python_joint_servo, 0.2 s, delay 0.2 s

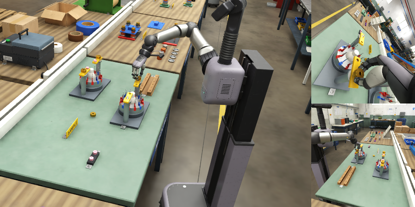R joints 151 71 31 120 -67 -47 -13, 440 -180 172, 0 -1 -100, 66 75 -1, 22, tips 12 22 104, 20 57 105, 6 57 105, -8 35 48. Torso joints 775. Base. Camera 602 1470 1000, -14 -85 -51, -99 10 11
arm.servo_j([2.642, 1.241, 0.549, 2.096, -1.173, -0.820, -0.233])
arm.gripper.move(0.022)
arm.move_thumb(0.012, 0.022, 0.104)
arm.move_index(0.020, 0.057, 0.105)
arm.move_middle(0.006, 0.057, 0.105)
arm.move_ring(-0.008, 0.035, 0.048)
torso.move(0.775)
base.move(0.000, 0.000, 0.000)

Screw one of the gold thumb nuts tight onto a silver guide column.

arm.servo_j([2.625, 1.148, 0.620, 2.317, -1.855, -1.047, 1.170])
arm.gripper.move(0.007)
arm.move_thumb(0.016, 0.049, 0.094)
arm.move_index(0.018, 0.042, 0.101)
arm.move_middle(0.005, 0.045, 0.100)
arm.move_ring(-0.008, 0.036, 0.047)
